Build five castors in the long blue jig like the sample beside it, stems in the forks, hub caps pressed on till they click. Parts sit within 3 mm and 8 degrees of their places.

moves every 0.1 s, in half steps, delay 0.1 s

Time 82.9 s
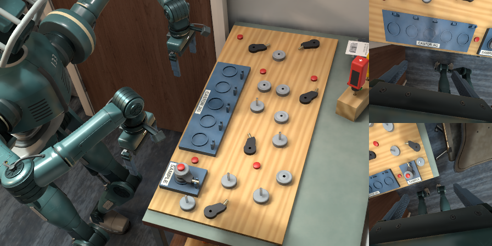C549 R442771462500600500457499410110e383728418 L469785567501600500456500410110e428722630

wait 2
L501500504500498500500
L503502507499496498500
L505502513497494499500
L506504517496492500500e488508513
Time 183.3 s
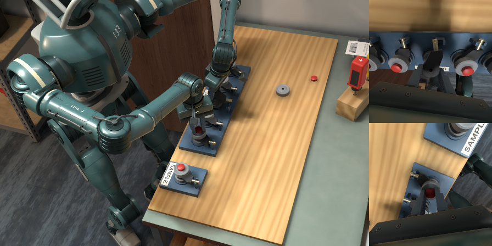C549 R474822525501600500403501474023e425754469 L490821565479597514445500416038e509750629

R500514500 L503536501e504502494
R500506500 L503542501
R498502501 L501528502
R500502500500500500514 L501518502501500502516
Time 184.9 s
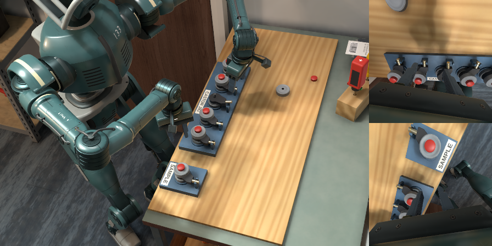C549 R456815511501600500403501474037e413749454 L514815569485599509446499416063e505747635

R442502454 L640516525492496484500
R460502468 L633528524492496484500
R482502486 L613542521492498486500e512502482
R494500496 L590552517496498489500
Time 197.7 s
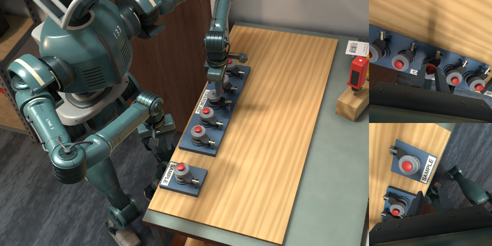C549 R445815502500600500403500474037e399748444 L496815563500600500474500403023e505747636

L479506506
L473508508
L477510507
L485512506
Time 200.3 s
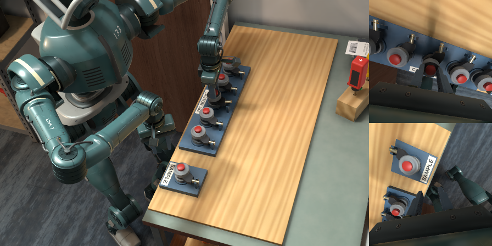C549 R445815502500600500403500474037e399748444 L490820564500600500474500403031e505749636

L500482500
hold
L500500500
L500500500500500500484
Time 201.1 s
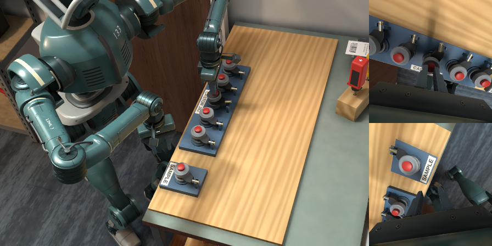C549 R445815502500600500403500474037e399748444 L490817564500600500474500403015e505748637

hold
L500500500
hold
L500504500
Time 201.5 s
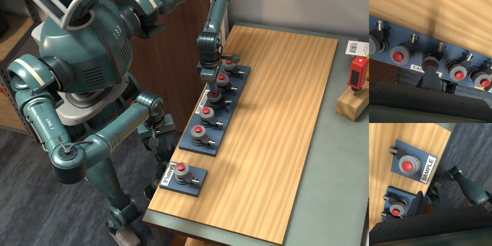C549 R445815502500600500403500474037e399748444 L490817564500600500474500403000e505748636

L500510500
L500516500
L501518502
L499522503
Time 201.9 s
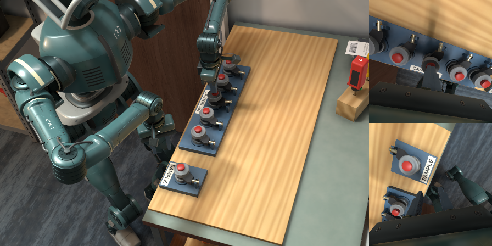C549 R445815502500600500403500474037e399748444 L490818564501600500474500403000e505748636

L497528503
L497534503
L497538503
L497542503
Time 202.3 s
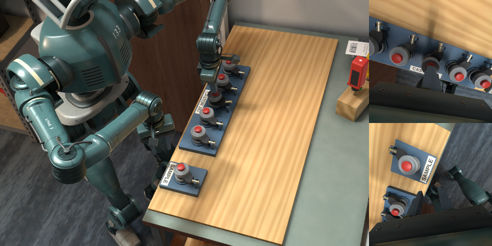C549 R445815502501600500403501474037e399748444 L490818564502600499474500403000e505748636

hold
hold
L497530503
L497518503
L497508503
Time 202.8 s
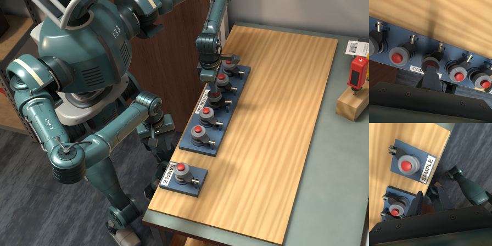C549 R445815502500600500403500474037e399749444 L490818564502600499474500403000e505748636

L499498503
L501488502
L510482498
L526486496
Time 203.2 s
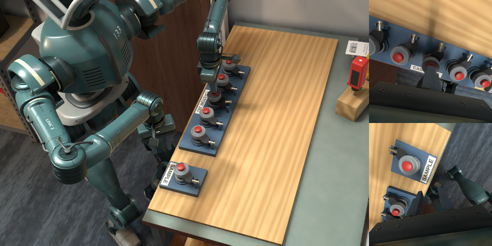C549 R445815502500600500403500474037e399749444 L490817564500600500474500403000e505748636

L544496496
L554508494
L555520494
L543532494
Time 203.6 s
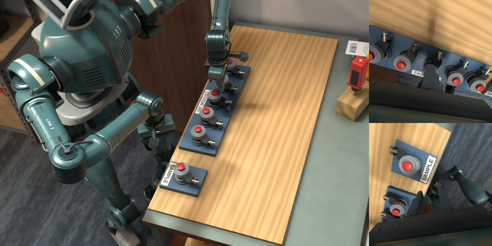C549 R445815502500600500403500474037e399748444 L498815564500600500474500403000e504747637

L529540497
L516538498
L506530500
L502520499
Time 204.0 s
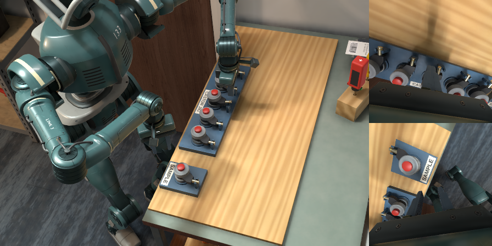C549 R445815502500600500403500474037e399748444 L505823563500600500474500403000e505749635

L499514498e505496492
hold
hold
hold
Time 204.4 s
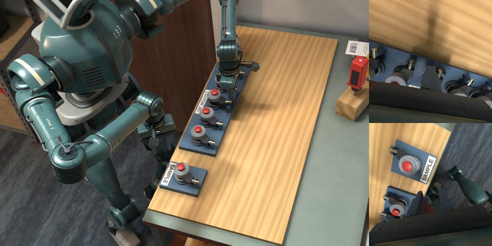C549 R445815502500600500403500474037e399748444 L505826562500600500474500403000e506749634

hold
L499500496
L497500493
L496500489
L496500489
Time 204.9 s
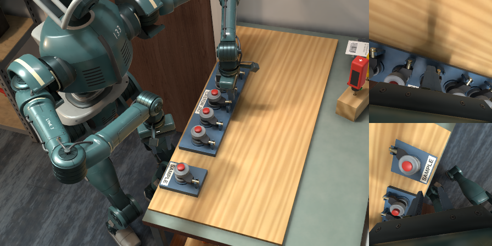C549 R445815502500600500403500474037e399748444 L505826561500600500474500403000e507749633

L496500489
L496500491
L497500493
L498500494
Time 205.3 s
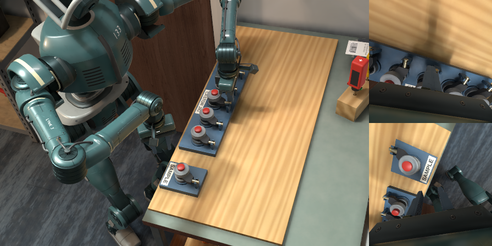C549 R445815502500600500403500474037e399748444 L504826559500600500474500403000e508749631

L498502494
hold
L499500498
hold
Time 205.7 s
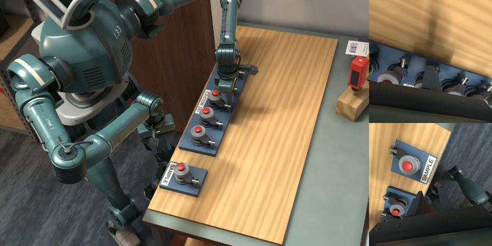C549 R445815502500600500403500474037e399748444 L504826558500600500474500403000e508749630

hold
L500488500
L500476500501500502537
L499464503502498506500
L495458504502496512500
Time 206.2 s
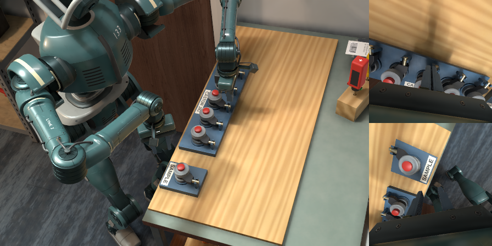C549 R445815502500600500403500474037e399748444 L504822558499600500474500403007e508749630

L485456510503492518500
L475462514503490520500
L466472517504490522500
L463482516504490522500
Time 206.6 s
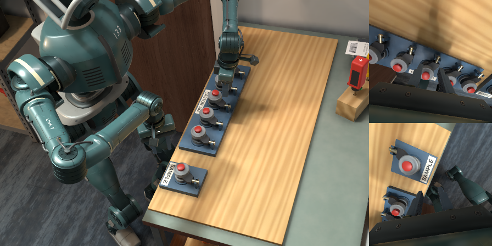C549 R445815502500600500403500474037e399748444 L500814561487599502480499402037e507747633

L467492515503490520500
L475498512504494516500
L486500508
L495500504501498502500
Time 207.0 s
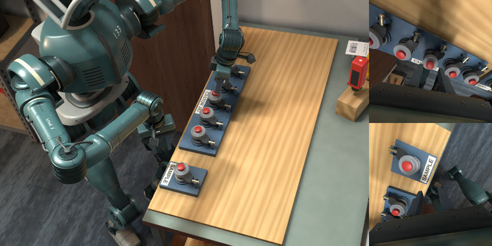C549 R445815502500600500403500474037e399748444 L493812563474596503485499401037e505747636

L500500500
hold
hold
hold
L494516500
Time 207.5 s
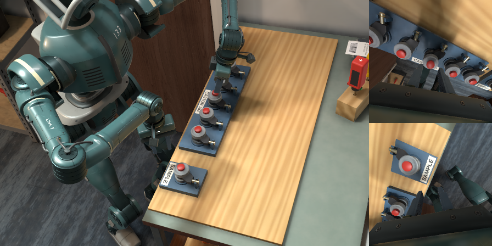C549 R445815502500600500403500474037e399748444 L493812564474596503486499401037e505747636

L490530502
L490534502
L492526501
L496518500
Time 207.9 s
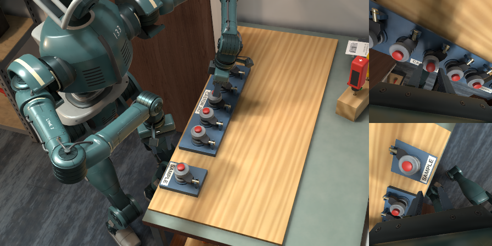C549 R445815502500600500403500474037e399748444 L492818564474596503486499401037e505748635

L497512499
hold
L500502500
L500500500498500501463
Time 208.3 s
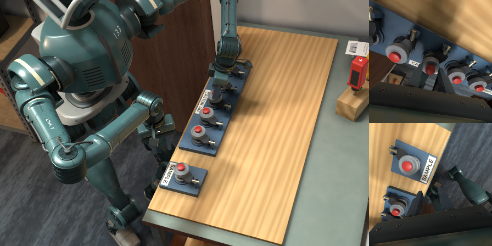C549 R445815502500600500403500474037e399748444 L491820564474596503486499401037e506748635

hold
hold
hold
hold
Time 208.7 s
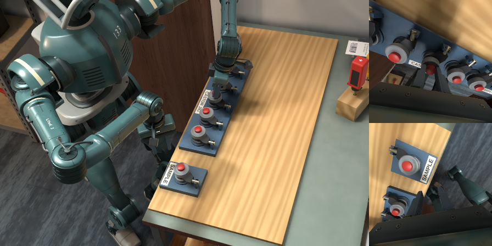C549 R445815502500600500403500474037e399748444 L491820564474596502486498401023e506748635

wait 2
L500496500
L502490499501500497500
L506484500499500485500
L513480499496500474500
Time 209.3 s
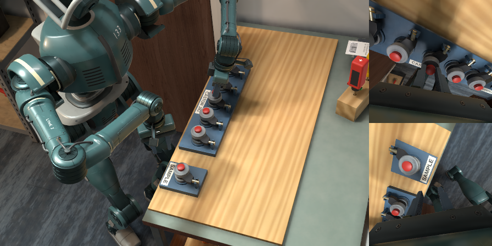C549 R445815502500600500403500474037e399748444 L491818564475597502486499401023e505748635

L521482498495500465500
L526490496497500465500
L518496497500500477500
L508498499
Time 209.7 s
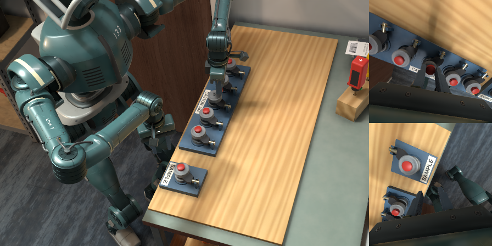C549 R445815502500600500403500474037e399748444 L496815563498600500486500401023e505747637

hold
L500500500
L497500499
L487504501
L477508502
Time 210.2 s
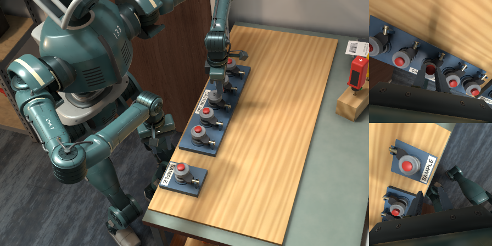C549 R445815502500600500403500474037e399748444 L496815563500600500486500401023e505747636

L474510504
L476510505
L486512503
L494512500
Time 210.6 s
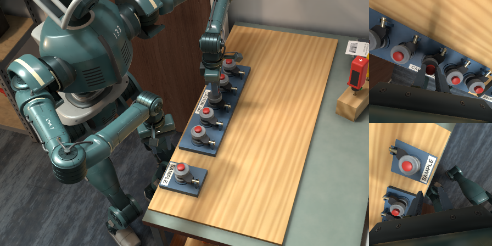C549 R445815502500600500403500474037e399748444 L491817564500600500486500401023e505748636

L498512501
L500512500
L500512500
L500512500
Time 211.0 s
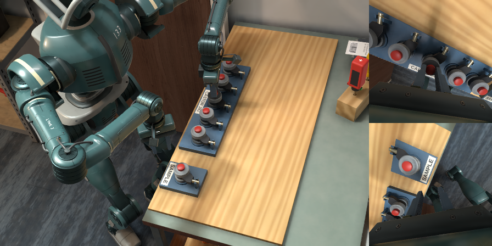C549 R445815502500600500403500474037e399748444 L491820564500600500486500401023e505749635

L500516500
L500516500
L502520499
L502522499
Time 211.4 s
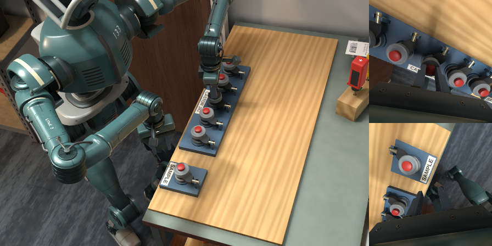C549 R445815502500600500403500474037e399748444 L490821564500600500486500401023e505749635

L502522499
hold
L502518499498500501500
hold
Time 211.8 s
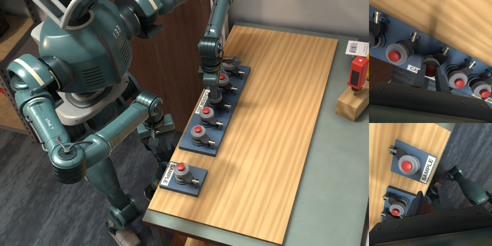C549 R445815502500600500403500474037e399749444 L490822564500600501486501401023e506749635

hold
L502512499
L502506499
L502504499
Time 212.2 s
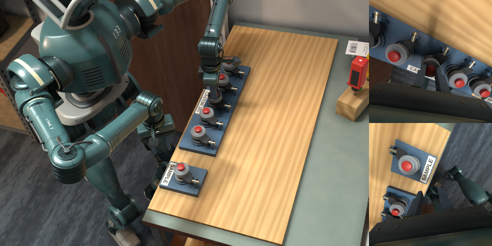C549 R445815502500600500403500474037e399749444 L490822564500600500486500401023e505749635

L502502499500500500514
hold
hold
hold
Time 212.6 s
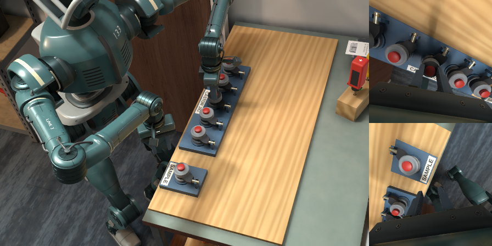C549 R445815502500600500403500474037e399749444 L491822564500600500486500401034e505749635

L498494501
L500476500
L501452502500500500510
L505426507
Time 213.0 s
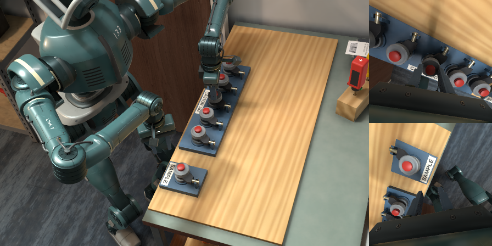C549 R445815502500600500403500474037e399748444 L491820564500600500486500401037e505749636

L510410515
L520420531
L528444545
L526472546
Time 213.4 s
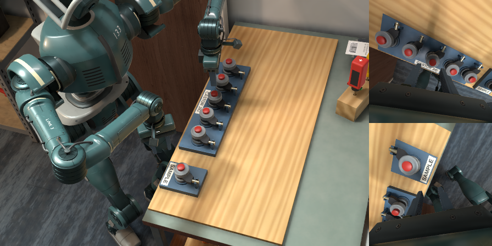C549 R445815502500600500403500474037e399748444 L493803567500600500485500401047e501745642

L520490535
L511498517
L504500505
hold
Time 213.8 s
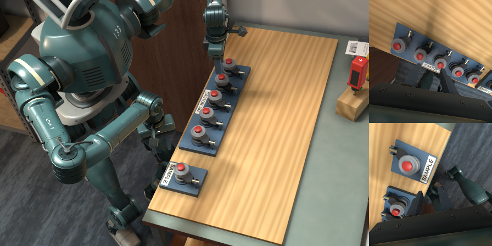C549 R445815502500600500403500474037e399748444 L497799575500600500485500401047e494745650

hold
hold
hold
hold
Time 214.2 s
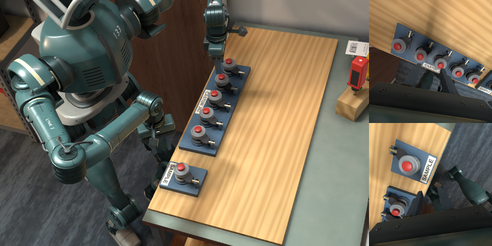C549 R445815502500600500403500474037e399748444 L497799575500600500485500401047e494745649

hold
hold
hold
